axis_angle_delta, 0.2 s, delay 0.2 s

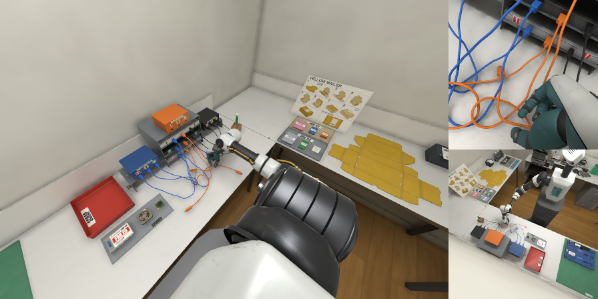R 412 -406 61, -19 30 -93, 98 7 -18, 6, tips 15 32 124, 15 62 125, 7 43 74, -10 40 63, -22 39 57. Base. Head -50 48. Camera 41 -66 748, 43 -51 -75, -77 -64 0

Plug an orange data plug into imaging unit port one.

position: 0.0 -0.4 -1.0; rotation: 0.06 -1.00 0.00 4.5; gripper: 0.5; thumb: 0.0 0.1 0.0; index: -0.1 -0.1 0.0; middle: 0.0 0.1 0.0; ring: 0.0 0.0 0.3; little: 0.1 0.0 0.2
base: 0.0 0.0 0.0
head: 0.2 0.0
